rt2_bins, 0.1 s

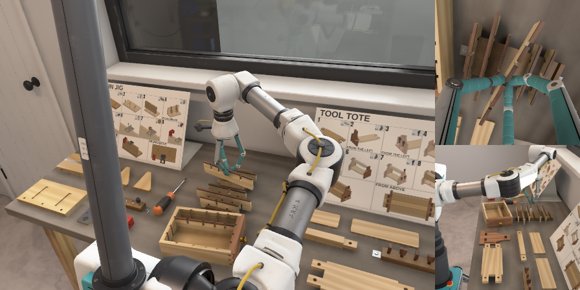R 611 74 108, 0 0 -100, 98 -18 0, 1, tips 0 -9 199, 5 4 199, -4 4 199. Base. Camera -216 -365 831, 73 41 -55, 44 -89 -9

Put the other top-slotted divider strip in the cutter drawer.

0 113 127 128 128 128 87 253 128 128 128 128 128 128 128 128 128 128 128 128
